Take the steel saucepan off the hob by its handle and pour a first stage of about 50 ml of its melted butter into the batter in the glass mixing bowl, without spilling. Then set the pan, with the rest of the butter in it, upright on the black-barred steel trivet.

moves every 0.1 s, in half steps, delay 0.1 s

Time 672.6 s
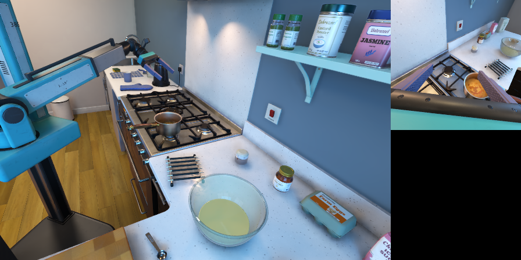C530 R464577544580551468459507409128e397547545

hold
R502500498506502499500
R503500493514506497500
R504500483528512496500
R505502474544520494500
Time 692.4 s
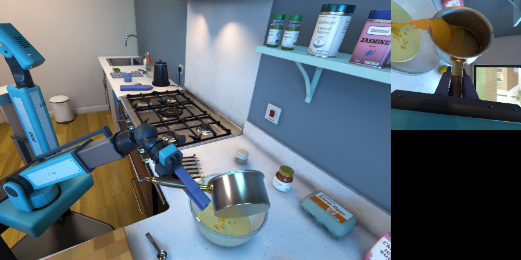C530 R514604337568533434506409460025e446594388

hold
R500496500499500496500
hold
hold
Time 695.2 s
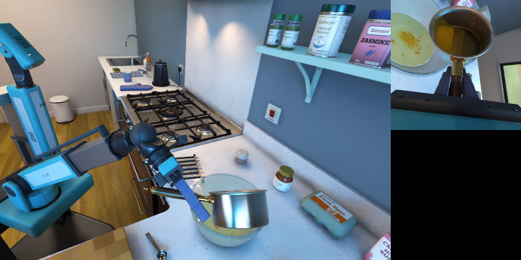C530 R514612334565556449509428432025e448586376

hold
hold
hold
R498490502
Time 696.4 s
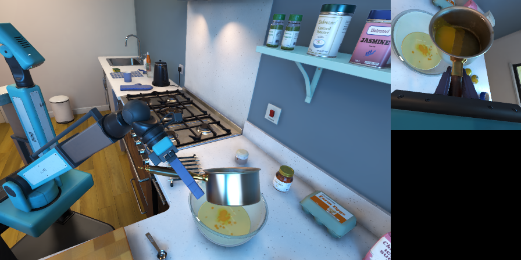C530 R508602348565567465514444418025e444570378

R470490576537490502500
R470498576537490502500
R468504577536490504500
R464506580534488505500
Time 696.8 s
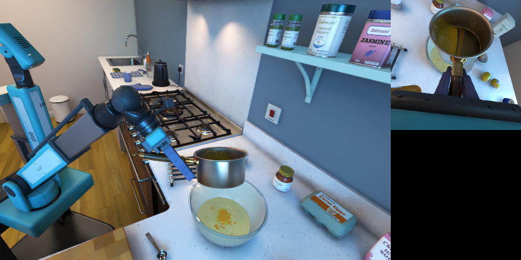C530 R503601362564576486522465409025e441565378

R463510584534486505500
R460518589534484507500
R459526593532484507500
R456536596524480505500
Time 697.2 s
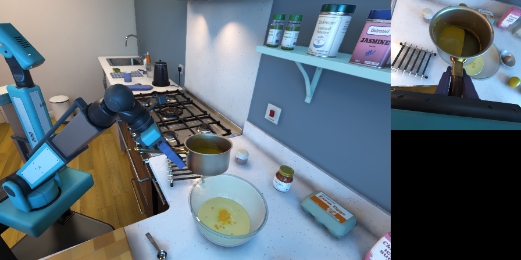C530 R493605382557581514535491407025e436565378

R454546596517478502500
R457558592508478500500
R461564584504480499500
R464572578502480498500
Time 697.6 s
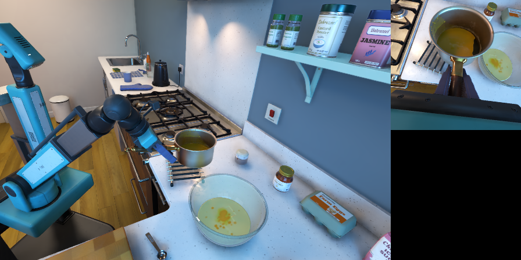C530 R485616399552581527547499412025e431573384

R468576567502484498500
R474578551503490497500
R482572539503494497500
R487562525
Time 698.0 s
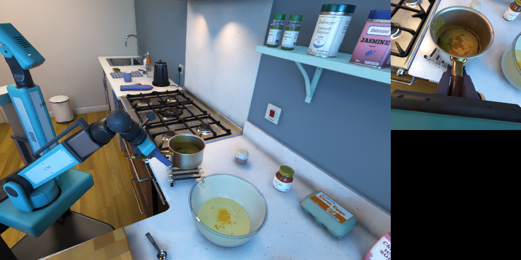C530 R479633412549581532556499417025e426589393

R491552516
R495540507
R498528500
R500518500
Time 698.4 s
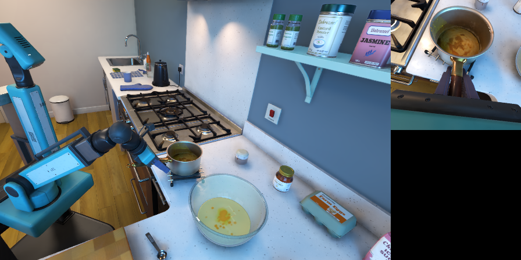C530 R478645415549581532556499417025e423602396

R500508500501500496500
R500502500
hold
hold
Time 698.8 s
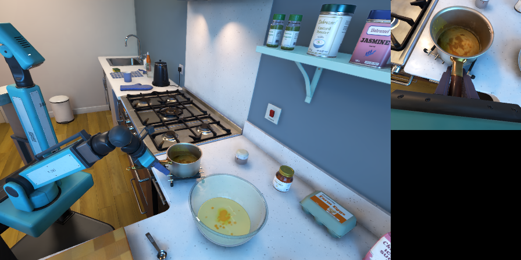C530 R478646415550580533557499418025e422603396

R500502500498500502540
R500502500499500504540
R500502500500500502540
R500502500500500500540
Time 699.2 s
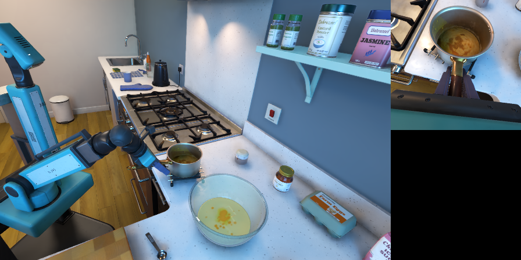C530 R478646415548581533557500418025e423603396

R500502500500500500540
R500502500500500500535
hold
hold
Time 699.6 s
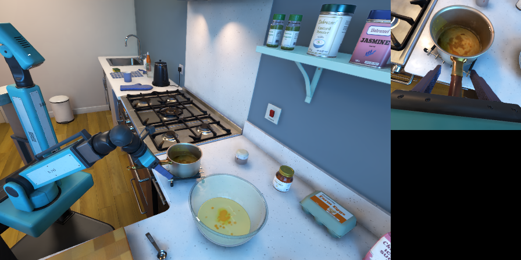C530 R477646415548581533557500418083e423603396

hold
R502500500
hold
R500496498
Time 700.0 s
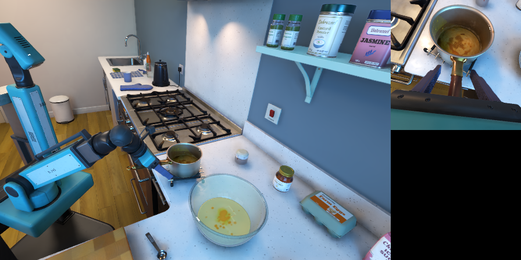C530 R478646415548581532556499417083e423603396

R495490497500500500500
R488476492497500505500
R481466490495500507500
R476454483494500510500
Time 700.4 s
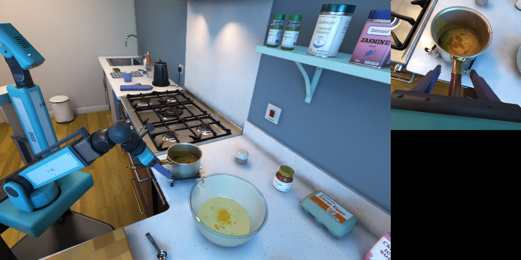C530 R476643414547583531556499417083e423600396

R469444480492500512500
R466440477493500514500
R466442477493500514500
R471452480492500512500
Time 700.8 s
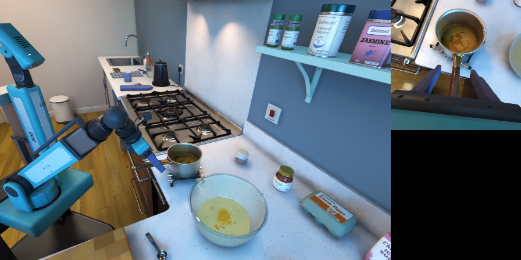C530 R469631409539588527556500417083e423587395

R476462485494500510500
R483474489495500507500
R490484492
hold
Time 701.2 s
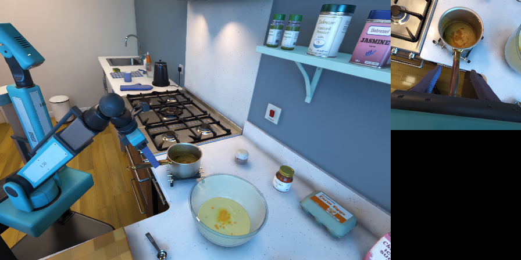C530 R465624406534591523556500417083e423577394

R498498498
hold
hold
hold
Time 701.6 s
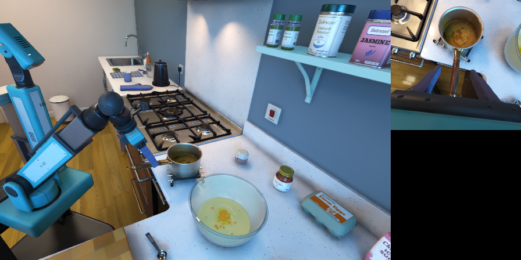C530 R464624406534591523556500417083e423577394

hold
hold
R502502500
hold
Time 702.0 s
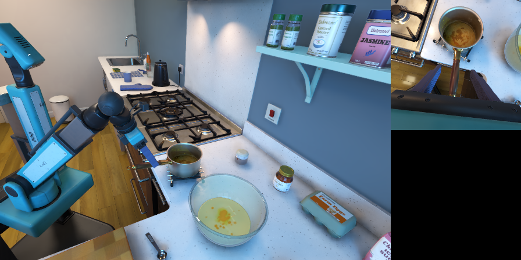C530 R464624406534591523556500417083e423577394

hold
hold
hold
hold
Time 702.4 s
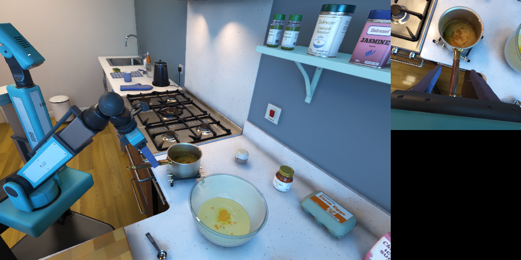C530 R465624406534591523556500417083e423577394

hold
hold
hold
hold
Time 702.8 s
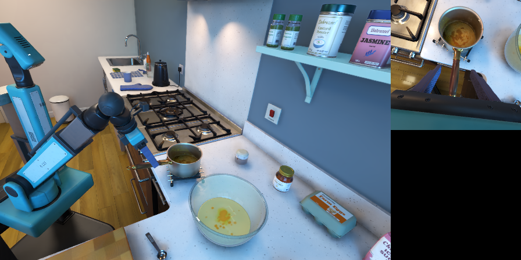C530 R465624406534591523556500417083e423577394

hold
hold
hold
hold
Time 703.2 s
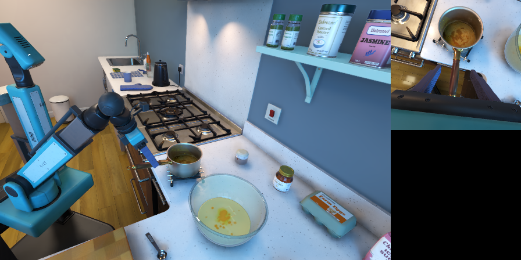C530 R465624406534591523556500417083e423577394

hold
hold
hold
hold
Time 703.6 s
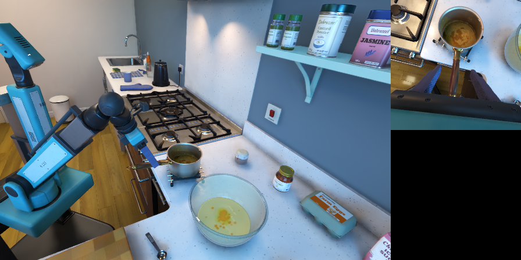C530 R465624406534591523556500417083e423577394

done
